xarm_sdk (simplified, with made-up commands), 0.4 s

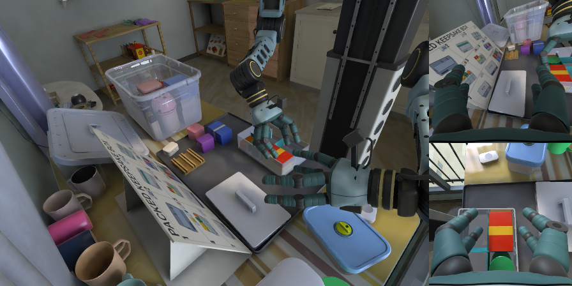R 291 7 85, 1 63 -78, 100 -1 1, 72, tips 19 -44 131, 19 44 131, -19 41 131, -19 -41 131. L 431 131 177, 31 -91 -28, -93 -24 -28, 112, tips 19 66 131, 19 -66 131, -19 -66 131, -19 66 131. Base. Camera 688 308 513, -40 -66 -63, -79 60 -12
right.set_servo_cartesian([290.8, 6.9, 84.8, 179.1, -39.2, 90.1])
right.set_gripper_position(545)
right.move_thumb(18.5, -44.1, 131.2)
right.move_index(18.6, 43.8, 130.9)
right.move_middle(-18.6, 41.3, 130.8)
right.move_ring(-18.6, -40.6, 131.4)
left.set_servo_cartesian([430.8, 131.5, 177.4, -134.8, -67.0, -118.5])
left.set_gripper_position(850)
left.move_thumb(18.6, 66.1, 131.0)
left.move_index(18.6, -66.2, 131.0)
left.move_middle(-18.6, -66.2, 131.0)
left.move_ring(-18.6, 66.1, 131.0)
base.move(0.0, 0.0, 0.0)

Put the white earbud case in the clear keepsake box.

right.set_servo_cartesian([290.2, 6.9, 93.4, 179.1, -39.2, 90.1])
right.set_gripper_position(444)
right.move_thumb(18.5, -32.1, 131.2)
right.move_index(18.6, 31.8, 130.9)
right.move_middle(-18.6, 31.6, 130.8)
right.move_ring(-18.6, -31.4, 131.1)
left.set_servo_cartesian([431.1, 131.5, 177.3, -134.7, -67.0, -118.6])
